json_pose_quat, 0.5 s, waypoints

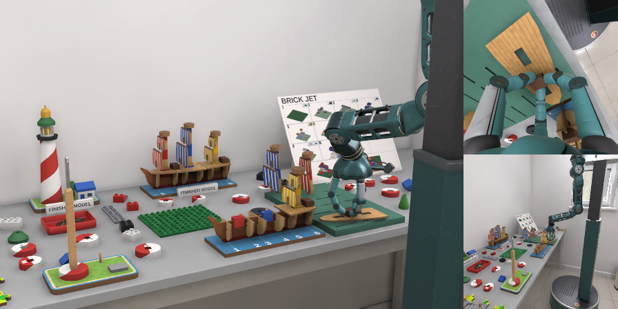R 292 48 799, 0 0 -100, -53 85 0, 18, tips 0 -19 151, 12 7 150, -16 9 151. Base. Camera -1066 794 1342, 92 -29 -25, -29 -96 1
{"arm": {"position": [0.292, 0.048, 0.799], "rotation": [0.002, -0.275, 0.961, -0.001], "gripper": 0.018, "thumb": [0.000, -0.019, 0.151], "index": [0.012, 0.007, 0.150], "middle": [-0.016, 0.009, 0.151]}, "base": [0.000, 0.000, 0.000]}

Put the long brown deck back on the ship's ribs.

{"arm": {"position": [0.292, 0.048, 0.809], "rotation": [0.002, -0.281, 0.960, 0.001], "gripper": 0.003, "thumb": [0.000, -0.005, 0.144], "index": [-0.001, 0.000, 0.143], "middle": [0.002, -0.003, 0.140]}}
